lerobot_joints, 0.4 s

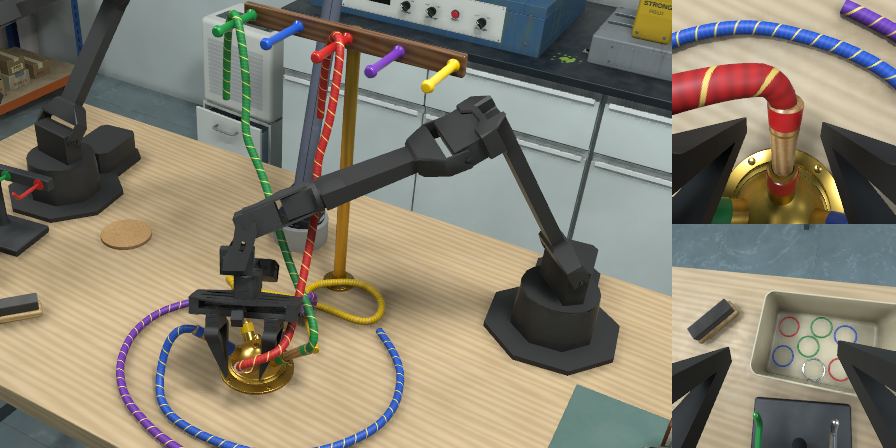R joints -15 -38 135 20 56 153, 322 -481 195, 52 16 -84, 11 -99 -11, 66. L joints 56 32 79 -25 67 -102, 409 96 59, 36 15 -92, 23 -97 -7, 46. Camera 1164 497 862, -78 -29 -55, -38 93 5
{"right_j1.pos": -15.3, "right_j2.pos": -37.7, "right_j3.pos": 134.5, "right_j4.pos": 20.4, "right_j5.pos": 56.0, "right_j6.pos": 152.5, "right_grip.pos": 100, "left_j1.pos": 55.8, "left_j2.pos": 31.8, "left_j3.pos": 78.7, "left_j4.pos": -24.9, "left_j5.pos": 66.9, "left_j6.pos": -102.4, "left_grip.pos": 70}

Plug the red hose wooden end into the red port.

{"right_j1.pos": -15.3, "right_j2.pos": -37.7, "right_j3.pos": 134.5, "right_j4.pos": 20.4, "right_j5.pos": 56.0, "right_j6.pos": 152.5, "right_grip.pos": 100, "left_j1.pos": 57.7, "left_j2.pos": 28.6, "left_j3.pos": 76.3, "left_j4.pos": -23.9, "left_j5.pos": 72.8, "left_j6.pos": -102.9, "left_grip.pos": 70}
